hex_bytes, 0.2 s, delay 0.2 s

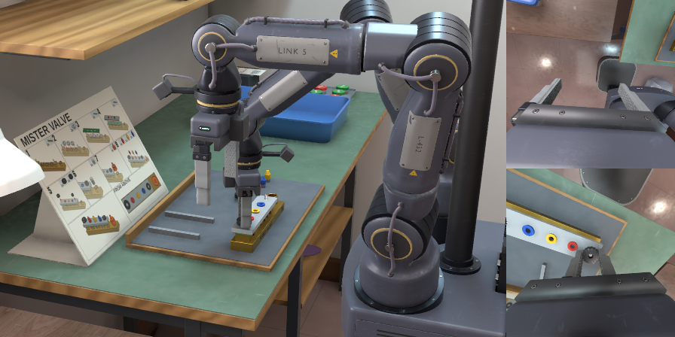R -4 745 1626, 0 100 0, 16 0 -99, 30. L -45 496 1213, 0 100 0, 31 0 95, 110. Base. Camera 1630, 1 36 93, 100 -2 0

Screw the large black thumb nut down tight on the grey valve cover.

800800800800800800A0C800800800800800800000800800800
